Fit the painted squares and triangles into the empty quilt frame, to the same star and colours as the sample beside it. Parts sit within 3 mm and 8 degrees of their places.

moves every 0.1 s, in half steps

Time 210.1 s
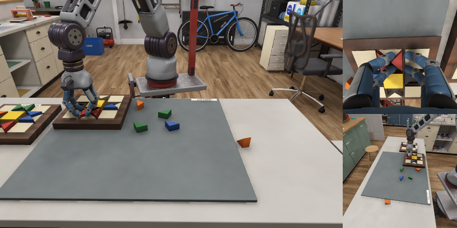C530 R422595426501600499400501503020t518482646i518518646m482518646r482482646e458472489

R503480499500498500500
R516474495500488500500
R538474489500472500500
R571480479500448500500
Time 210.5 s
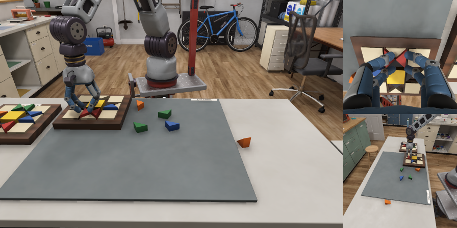C530 R426590425501600499400501493020t518482646i518518646m482518646r482482646e461470491

R600490471500428500500
R621498466500416500500
R627500464500410500500
R622500464500412500500
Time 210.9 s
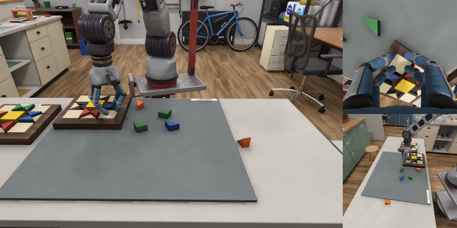C530 R450588418500600499422500437020t518482646i518518646m482518646r482482646e472468490

R613502468500420500500
R590506474500436500500
R562512482501454498500
R534512489501476498500
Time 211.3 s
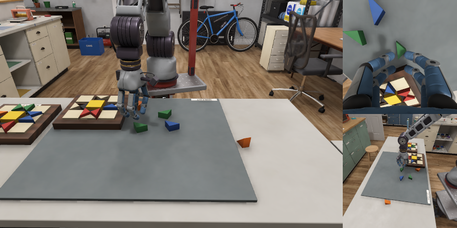C530 R470590413500600500461500408020t518482646i518518646m482518646r482482646e479469487

R514508496498490499500
hold
R500500500
hold
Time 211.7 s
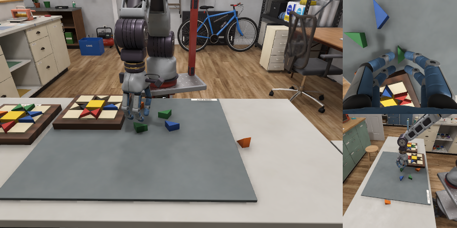C530 R472591413500600499466499406020t518482646i518518646m482518646r482482646e480469486

hold
hold
R500518500500502500500
R502534501500504500500
R502538501
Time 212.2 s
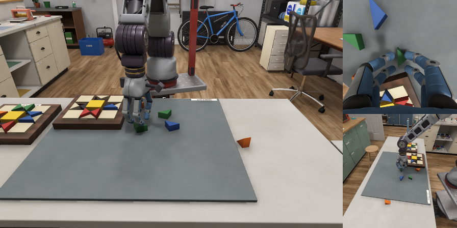C530 R472596413500600499464499407020t518482646i518518646m482518646r482482646e480470484

R501532503500502500500
R500524500
R500512500
hold
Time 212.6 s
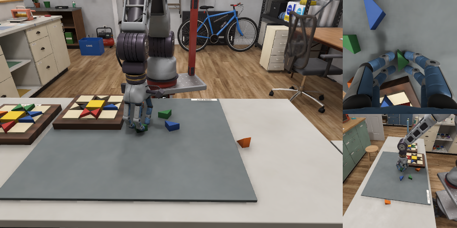C530 R472600413500600499463500407020t518482646i518518646m482518646r482482646e480472481

hold
Rt500501500i500499500r500501500
Rt500504500i500496500m500496500r500504500
hold
Rt500504500i500496500r500504500
Rt500504500i500496500m500496500r500504500
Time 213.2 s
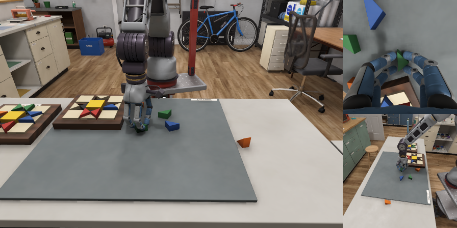C530 R472600413500600499463499407012t518486646i518514646m482515646r482486646e480472481

Rt500504500i500496500r500504500
Rt500504500i500495500m500496500r500505500
Rt500502499i500497499m500497499r500503499
Rt500505497i500492496m500492496r500508496
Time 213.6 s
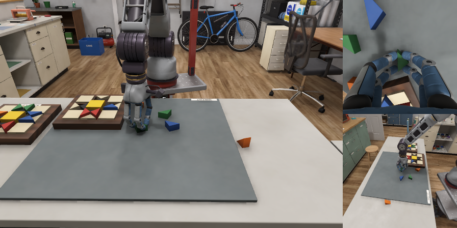C530 R472600413500600499463499407008t518488647i518512647m482513647r482488647e480472481

Rt500508496i500487494m500488495r500513494
Rm500488495
hold
Rr500511495
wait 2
R499488502500502500500
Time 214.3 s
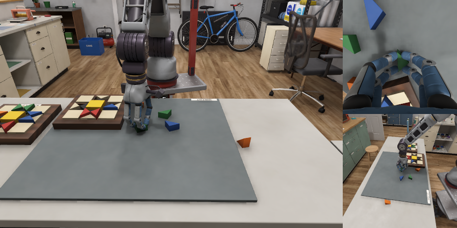C530 R472600413500600499463499407006t518489646i518511646m482512646r482489646e480472481

R495474504500504500500
R483458518500514500500
R469450536500528500500
R450448557500546500500
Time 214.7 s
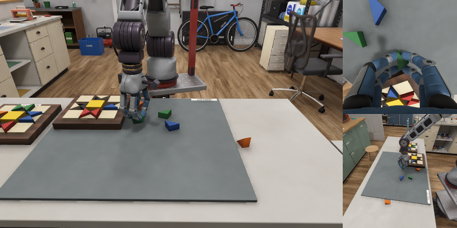C530 R469591417500600499453499412006t518489646i518511646m482512646r482489646e479468489

R438458576503558499500
R432474583500564500500
R429492584500566500500
R429498584502566501500
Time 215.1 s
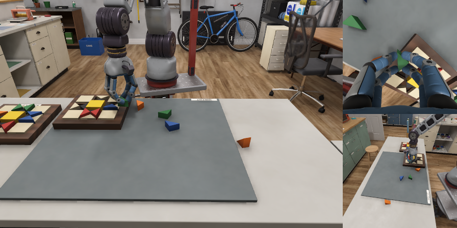C530 R454585434501600499418500442006t518489646i518511646m482512646r482489646e476462503

R429500584502566501500
R433500582502564501500
R438502576502558501500
R452506558502544501500
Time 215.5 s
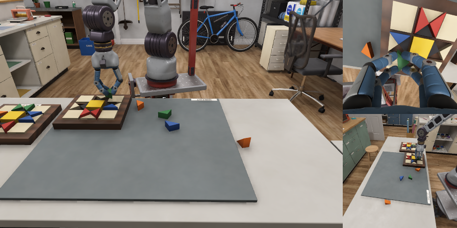C530 R439586451501600499401501487006t518489646i518511646m482512646r482489646e473460513

R465508540500532500500
R481510522502518501500
R492506510502508501500
R497504501
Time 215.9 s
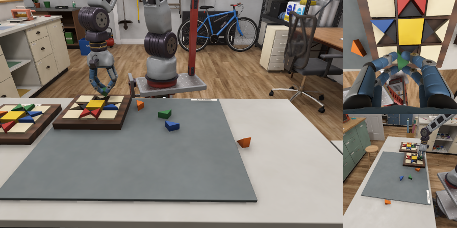C530 R434587457501600500400501503006t518489646i518511646m482512646r482489646e472460514

hold
hold
hold
hold
R502512501499500502500
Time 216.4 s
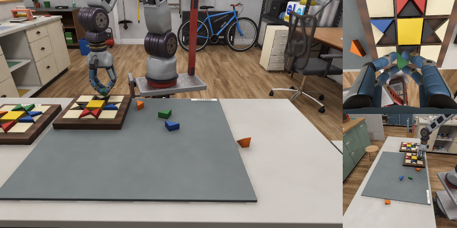C530 R434588457501600500400501503006t518489646i518511646m482512646r482489646e472460514

R502524501498500504500
R500526500
R498518499
R496512500
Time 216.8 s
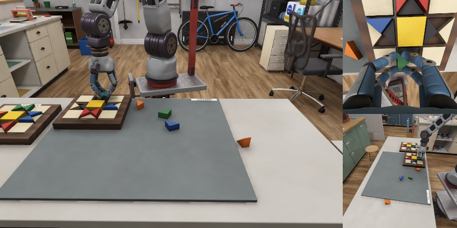C530 R434592457499600499400499503006t518489646i518511646m482512646r482489646e470461511

R496508500
R497508501
R500510500
R500508500
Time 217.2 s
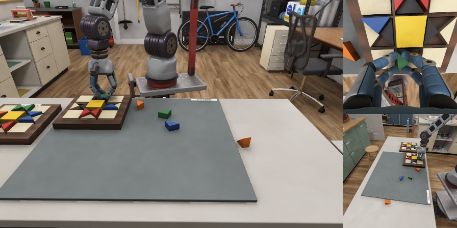C530 R433594457499600499400499503006t518489646i518511646m482512646r482489646e469461510

R500506500t500506498i500491497m500492497r500508497
Rt500502499i500497499m500497499r500503499
Rt500499500i500501500m500501500r500499500
hold
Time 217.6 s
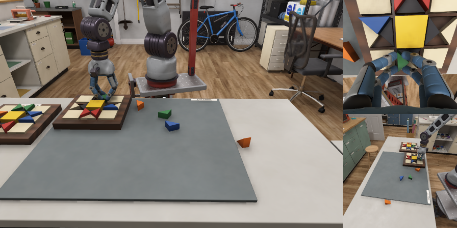C530 R433595457499600499400499503009t518487646i518512646m482513646r482488646e468462509

Rt500499500i500501500m500501500r500499500
Rt500499500m500501500
Rt500497500i500503500m500503500r500497500
Rt500497500i500504500m500504500
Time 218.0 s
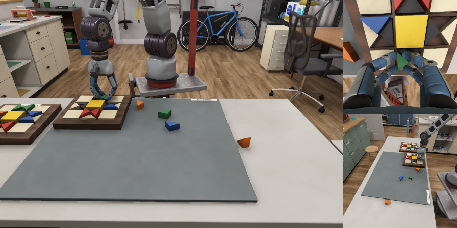C530 R433595457499600499400499503013t518485646i518514647m482515646r482486646e468462509

Rm500503500r500497500
Rt500498500m500501500r500497500
Rm500501500
Ri500501500
hold
Rt500499500
hold
R500498500
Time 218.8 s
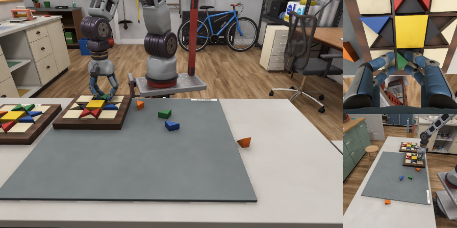C530 R433595457499600499400499503020t518482646i518518647m482518646r482482646e468462509

R500490500
R504482497
R515474490500492500500
R532472479500482500500
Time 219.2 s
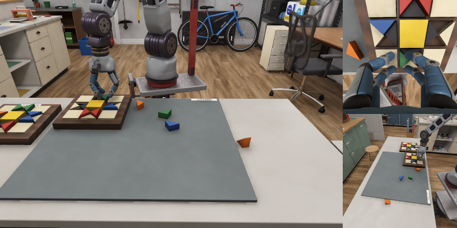C530 R435591455499600499400499499020t518482646i518518647m482518646r482482646e471461512

R558480461500468500500
R585490444501454498500
R600498434501446498500
R605500430501444498500
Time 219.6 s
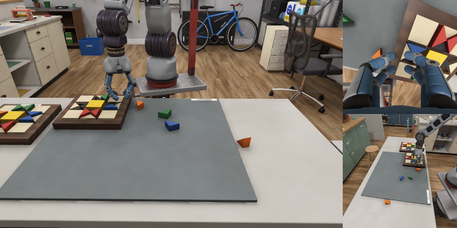C530 R454589443499600499406499465020t518482646i518518647m482518646r482482646e476461509

R607500429500442500500
R607500429500442500500
R607502429499442497500
R607502429500442496500
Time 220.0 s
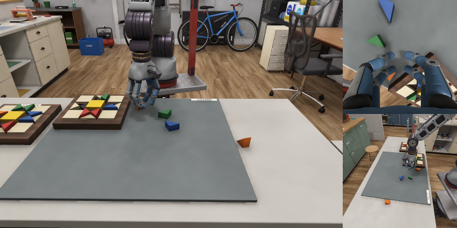C530 R478589428500600500430499428020t518482646i518518647m482518646r482482646e482463500

R603502433501444498500
R594504437501448498500
R575508450499458497500
R553510465498472499500
